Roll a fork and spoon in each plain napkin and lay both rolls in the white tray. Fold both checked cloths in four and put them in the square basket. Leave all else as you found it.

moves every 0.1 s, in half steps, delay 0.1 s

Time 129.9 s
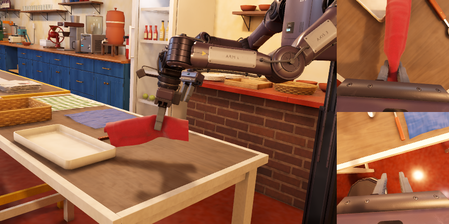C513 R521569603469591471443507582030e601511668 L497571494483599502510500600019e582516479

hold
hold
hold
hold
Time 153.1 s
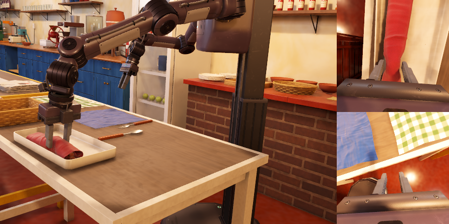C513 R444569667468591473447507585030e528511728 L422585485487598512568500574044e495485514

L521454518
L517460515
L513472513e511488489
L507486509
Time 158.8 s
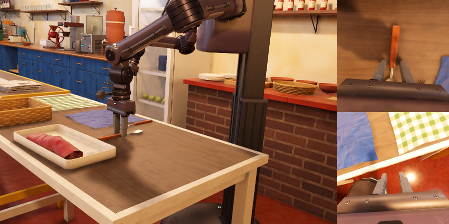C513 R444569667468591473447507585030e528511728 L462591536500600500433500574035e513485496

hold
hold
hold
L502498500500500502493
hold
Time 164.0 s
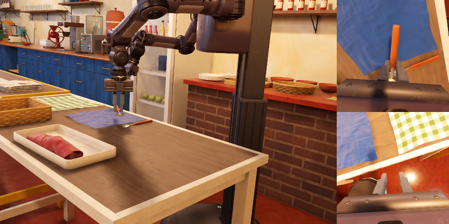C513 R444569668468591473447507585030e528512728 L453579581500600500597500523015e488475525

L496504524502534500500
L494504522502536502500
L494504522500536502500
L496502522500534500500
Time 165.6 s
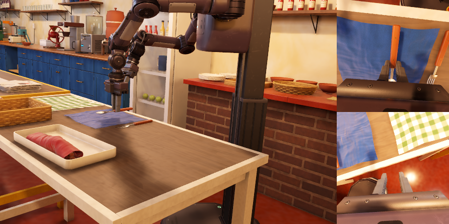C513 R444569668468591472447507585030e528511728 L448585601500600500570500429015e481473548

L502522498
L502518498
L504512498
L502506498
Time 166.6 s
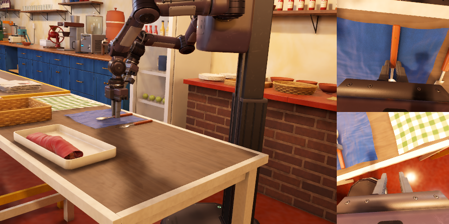C513 R444569668468591472447507585030e528511728 L448591601500600500570500429015e482477550

hold
hold
hold
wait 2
L502486498
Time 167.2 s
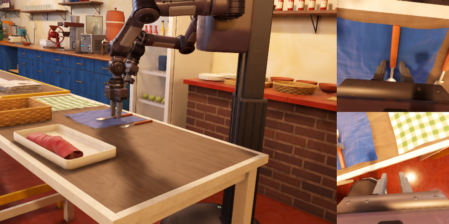C513 R444569668468591472447507585030e528511728 L448591601500600500570500429032e482477550

L504472496
L511464491e497474490
L522466482e500472478
L535476467e503480460
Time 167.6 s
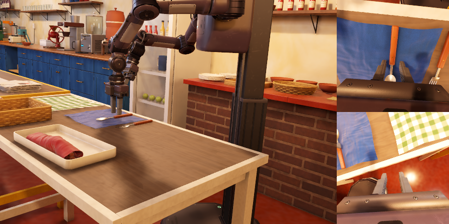C513 R444570668468591472447507585030e528511728 L449586600500600500570500429032e481474548

L548486454500498500500e508486447
L557494444500496500500e513488439
L561498441e517488437
L561500441500498500500
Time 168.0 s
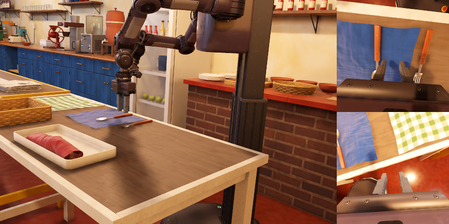C513 R444569667468591472447507585030e528511728 L458582591499600500571501430032e484469536

L557502444
L548508456500498498500e522510450
L537512467e519522461
L520514482e509520483
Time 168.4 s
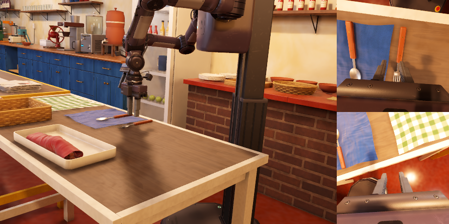C513 R444569667468591472447507585030e528511728 L470583580500600500572501431032e489469523

L506514495e502516496
hold
hold
L502500498
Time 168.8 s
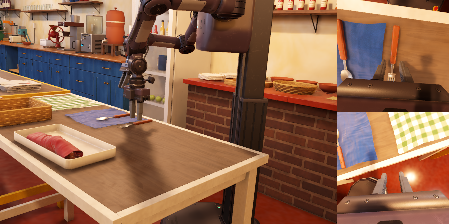C513 R444569668468591472447507585030e528511728 L472586577500600500572500431032e490472520

hold
hold
hold
L502510498
L502520496
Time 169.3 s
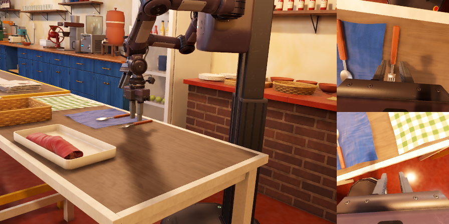C513 R444569667468591472447507585030e528511728 L472586577500600500572500431032e490472520

L502524496
L502520498
L502512498
hold
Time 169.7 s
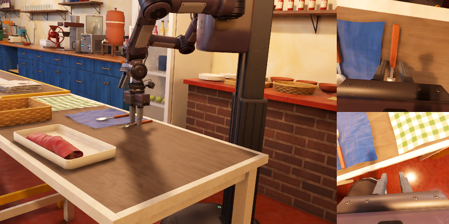C513 R444569667468591473447507585030e528511728 L472591577500600500573500431032e490475521

hold
hold
L502498498500500502493
hold
L502500498500500500500
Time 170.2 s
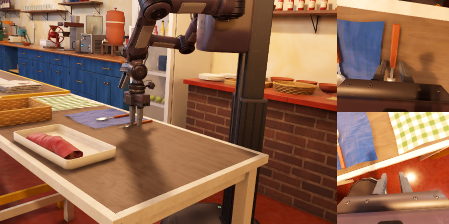C513 R444569668468591472447507585030e528511728 L472591577500600500572500431032e490476521

hold
hold
L502498498500500500493
hold
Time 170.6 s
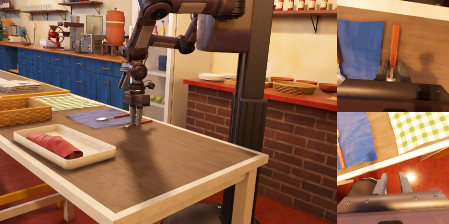C513 R444569668468591473447507585030e528511728 L472591577500600500572500431019e490476521

L502498500500500500493
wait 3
L502500498500500500494
L502500498500500500504
hold
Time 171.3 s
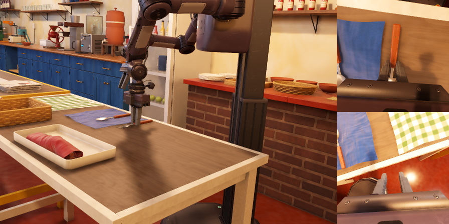C513 R444569668468591472447507585030e528511728 L472591577500600500572500431015e490476521

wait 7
L502500496
hold
hold
hold
L502488498
L500474500
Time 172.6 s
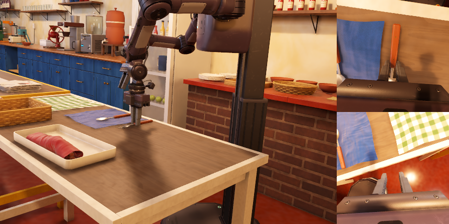C513 R444569668468591472447507585030e528511728 L472591577500600500572500431015e490476521

L498460504
L493456507
L482462519
L469474532
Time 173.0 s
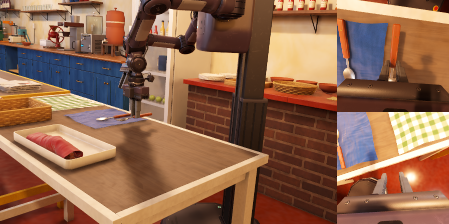C513 R444569667468591472447507585030e528511728 L471583578500600500573500431015e490472520

L459488541500502500500e478494546
L452494548e475498558
L448496552500502502500
L450496552500504502500
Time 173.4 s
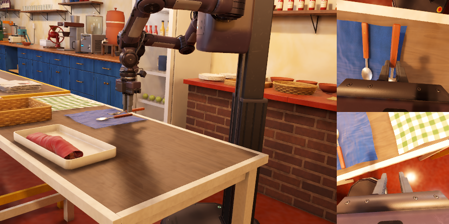C513 R444570667468591473447507585030e528511728 L462581586500600500572500431015e486470529

L452498548
L456502543502502500500
L467510533
L480516520
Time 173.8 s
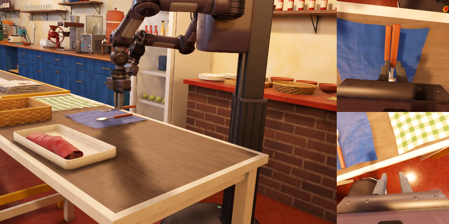C513 R444569668468591473447507585030e528511728 L450581599500600500570500429015e482472542

L491520507
L500522500
L502518498
L502514498
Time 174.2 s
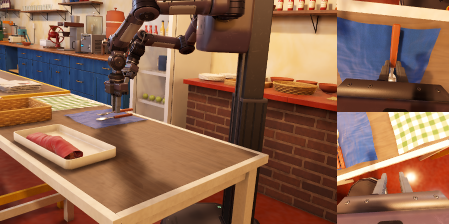C513 R444569667468591473447507585030e528511728 L448586601500600500570500429015e482476547

L502510498
L502506498
L502502498
hold
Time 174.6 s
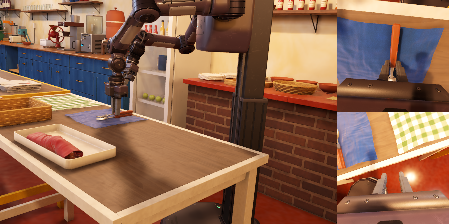C513 R444569668468591472447507585030e528511728 L448588601500600500570500429015e482477548

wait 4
L502496498
hold
hold
hold
L502498498500500500515
hold
hold
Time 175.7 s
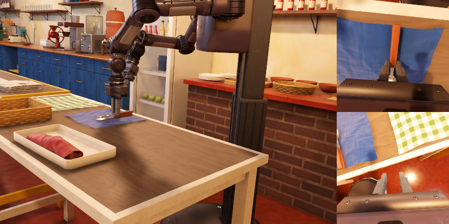C513 R444569668468591472447507585030e528511728 L448588601500600500570500429015e482477548

hold
hold
hold
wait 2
R509500485500496500500 L502486498
